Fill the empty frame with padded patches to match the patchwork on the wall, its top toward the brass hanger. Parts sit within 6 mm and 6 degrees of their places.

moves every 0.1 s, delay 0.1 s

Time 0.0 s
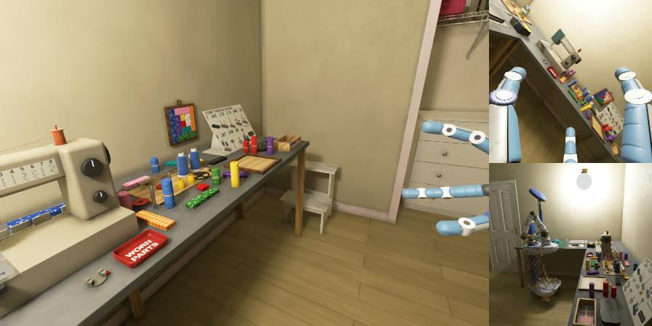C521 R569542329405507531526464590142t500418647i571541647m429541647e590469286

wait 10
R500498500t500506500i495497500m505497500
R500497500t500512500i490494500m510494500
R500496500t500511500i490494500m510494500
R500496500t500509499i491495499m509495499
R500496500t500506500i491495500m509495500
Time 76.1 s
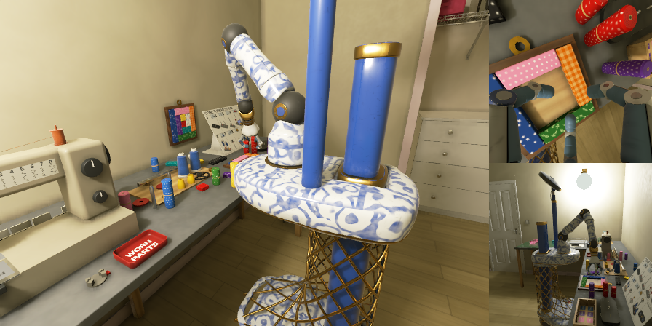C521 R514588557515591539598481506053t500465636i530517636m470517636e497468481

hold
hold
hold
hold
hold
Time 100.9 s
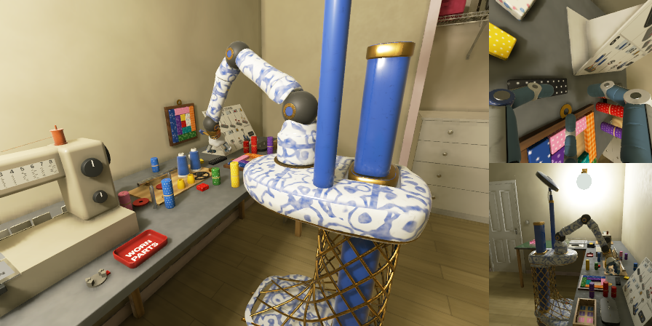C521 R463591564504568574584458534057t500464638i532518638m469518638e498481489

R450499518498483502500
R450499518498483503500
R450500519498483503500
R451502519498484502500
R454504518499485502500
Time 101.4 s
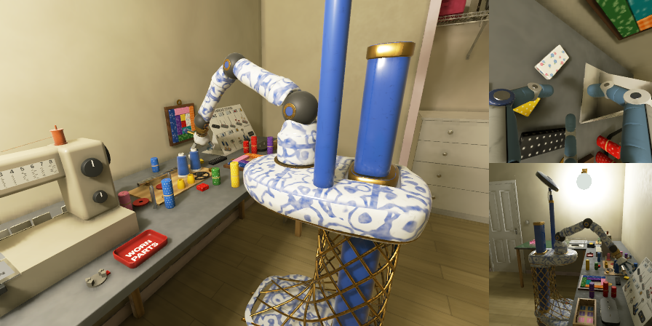C521 R436592574480570568571462559057t500464638i532518638m469518638e494490493

R466509513499488502500
R480514509499493502500
R491510505500497501500
hold
hold
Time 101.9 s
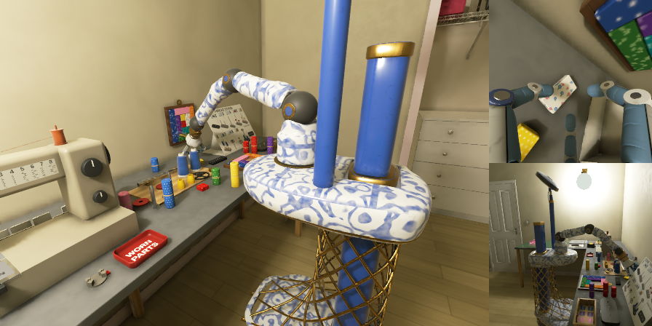C521 R423596579470571564563464569057t500464638i532518638m469518638e493503498

hold
R497505507
R495510512
R495515514
R495516512500500501500
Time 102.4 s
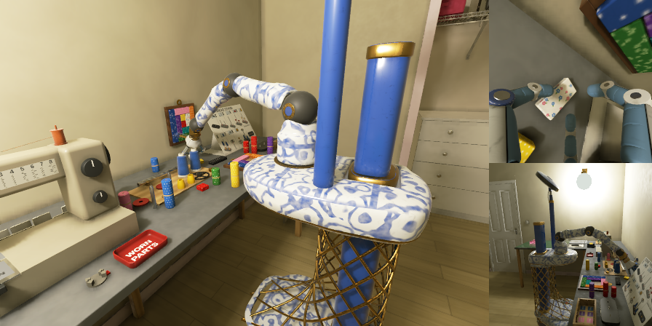C521 R421599582470571564563464569057t500464638i532518638m469518638e493507499

R496515508
R498512504
hold
R500501500
hold
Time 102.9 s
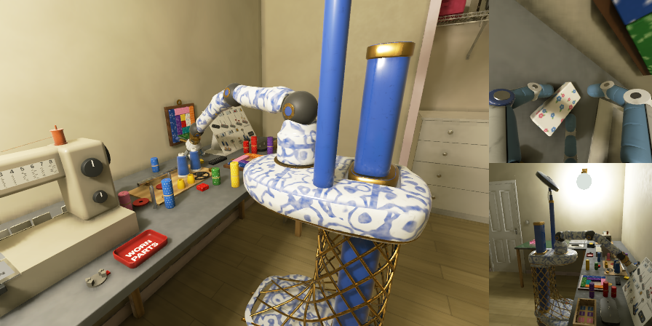C521 R420605585469571564563465569057t500464638i532518638m469518638e492517501

hold
R500500500t500502498i498499497m502499497
Rt500505495i496498495m504497495
Rt500505495i496498495
Ri496498497m504498497
hold
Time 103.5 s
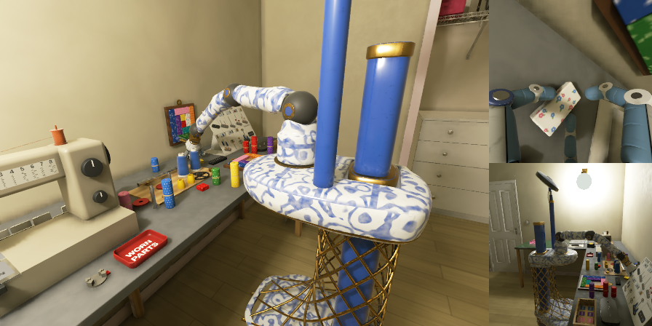C521 R420605585469571564563465569048t500468633i528516633m472516634e492517501

hold
Rt500502500i499499500m501499500
Rt500500502i497498499m503498499
Rt500504499i491495496m509495496
Rt500499500i498499499m502499499
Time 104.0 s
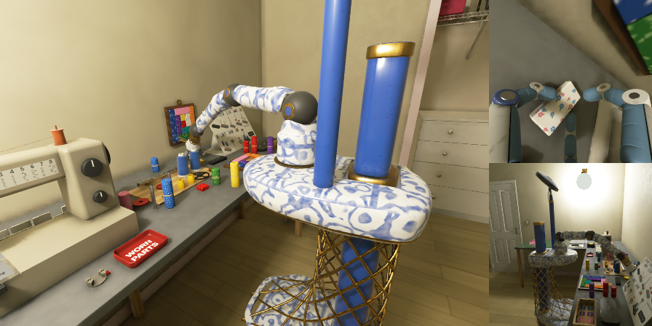C521 R420605585469571564563465569043t500469634i524514632m475515633e492517501

Rt500505497i495497498m505496497
Rt500509495i494496496m508492495
R501498499t500507496i495497497m506493496
R504489495i497498499m505492497
R510479489t500504498i502501502m503492498
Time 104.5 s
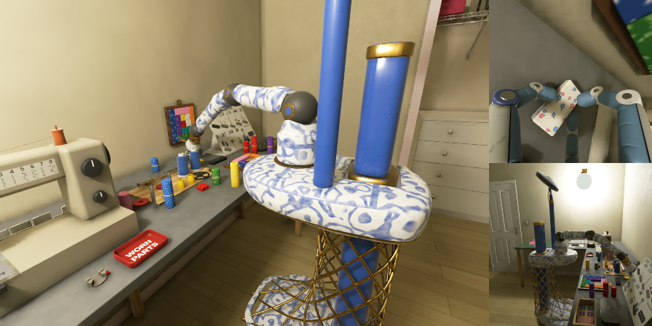C521 R421605584469571564563465569035t500470633i516509628m478516632e492517501

R522474484500498500500t500503498i504502503m501493499
R534474482500497500500t500502499i504503503m500494499e514446492
R545482483499495499500t500502499i504502502m500496499e532452503
R551491485499493499500t500502499i503502501
R553496487499491499500
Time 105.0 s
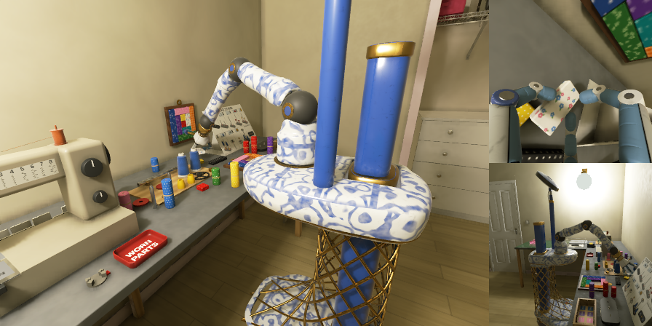C521 R436593576465570562558464573040t500469633i520512631m475514633e499494499

R552498488499490500500t500503499i501500500m503497498
R552499488499490500500i498499499m504496497
R552499489500490500500t500504498m505495497
R551498489500490500500i497499499
R552498489500490500500
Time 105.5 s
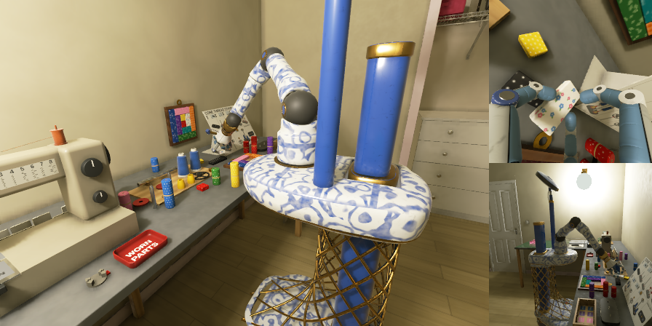C521 R463592569456571555545464582040t500469633i520512631m476515633e532485508

R552499489499490500500i499500500m504495498
R552499489499490501500t500503499i501500500m503495498
R552499490500490501500m502495498
R552499490500490500500t500502499i502501501m502496499
R550500490500490500500
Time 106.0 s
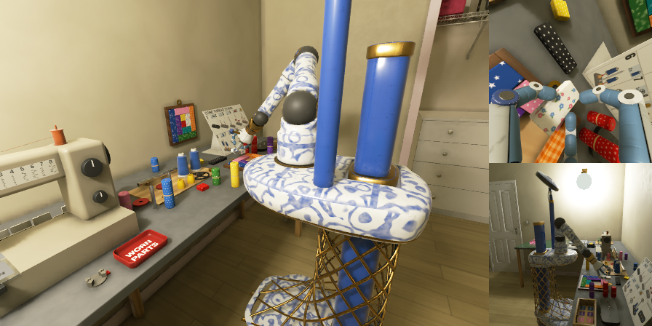C521 R490591563446571546530464589039t500469633i520511631m476514633e566485506

R547503491500490501500t500503499
R535509493500493501500m503496498
R520514496500496500500
R507511499
R502504500
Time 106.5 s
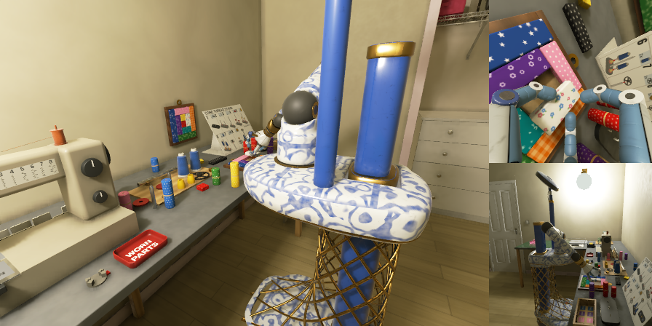C521 R508596558441571539518464592040t500469633i521512631m475514633e590493498

hold
hold
R500501502497500497500
R501502504495500494500
R501502504495500493500
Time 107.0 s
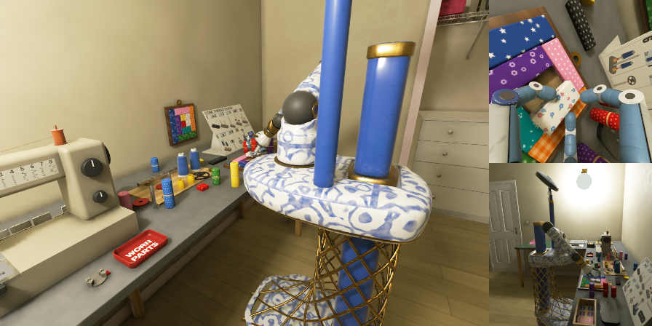C521 R509596559443573537517466593040t500469633i521512631m475514633e589493499

R501502504496501493500
R501504503497501496500
R500507501499500498500
R501506500
R499504500
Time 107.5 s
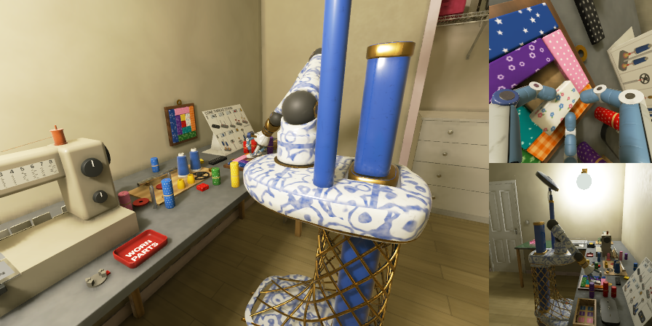C521 R509599560449579534515470594040t500469633i521512631m475514633e580488502

R496502502
R494501504
R496502502502500501500
R499504499506500503500
R500505498510500503500
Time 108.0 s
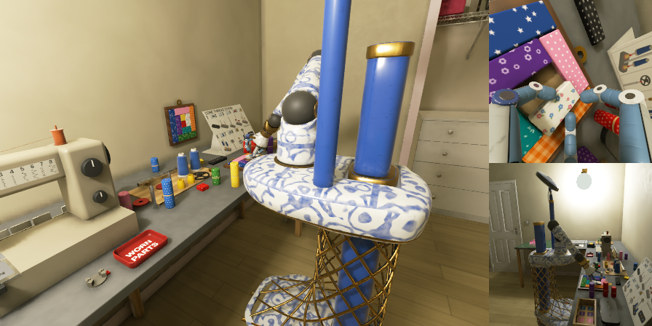C521 R508601561448578535516468593040t500469633i521512631m475514633e579489503

R500505498512499501500
R499504498510499500500
R499503498506500500500
R502501502
R503500505501500500500
